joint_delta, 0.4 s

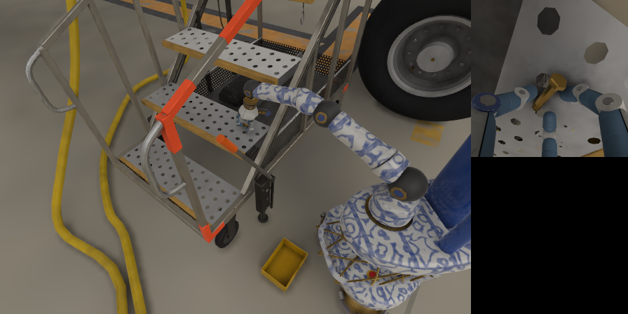R joints 54 64 18 36 -21 67 -87, 519 -536 621, 13 -23 -96, 71 70 -8, 33, tips 0 -26 147, 20 11 145, -22 13 146. Torso joints 199. Camera 592 447 1483, 0 -67 -74, -99 9 -8

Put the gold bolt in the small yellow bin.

R500505499505499491502487t500510499i497498502m507496500
